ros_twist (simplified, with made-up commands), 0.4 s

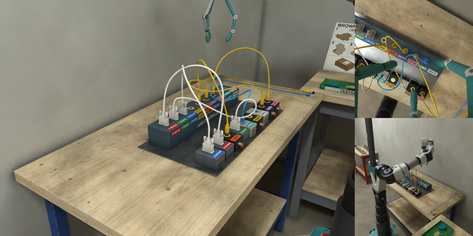R 619 13 310, 0 3 -100, -5 -100 -3, 79, tips 0 -46 200, 40 23 200, -40 23 200. Base. Camera 21 1107 532, 53 -74 -41, -82 -58 0

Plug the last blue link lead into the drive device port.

twist: {linear: {x: 0.004, y: -0.001, z: -0.002}, angular: {x: 0.00, y: 0.00, z: 0.00}}
gripper: {position: 0.080}
thumb: {thumb_x: 0.000, thumb_y: 0.000, thumb_z: 0.000}
index: {index_x: 0.000, index_y: 0.000, index_z: 0.000}
middle: {middle_x: 0.000, middle_y: 0.000, middle_z: 0.000}
cmd_vel: {linear: {x: 0.106, y: -0.082}, angular: {z: 0.007}}
